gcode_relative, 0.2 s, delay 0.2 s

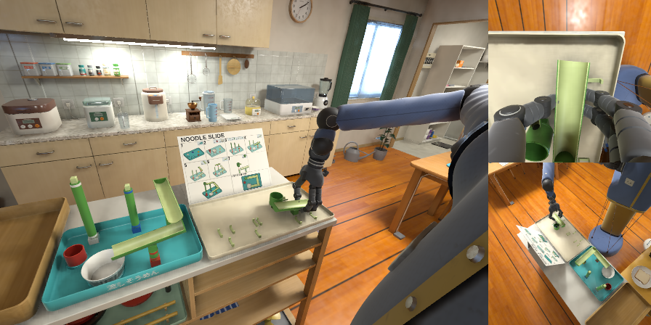R 493 -540 47, 6 12 -99, -91 41 -1, 37, tips 0 -30 176, 15 30 178, -15 29 178. Base. Camera 173 191 595, 60 -67 -44, -73 -69 5

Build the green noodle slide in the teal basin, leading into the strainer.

G91 G1 X15.8 Y29.2 Z31.7 A0.0 B0.0 C0.0 S21.7
M100 (base) 0.1 0.1 0.1
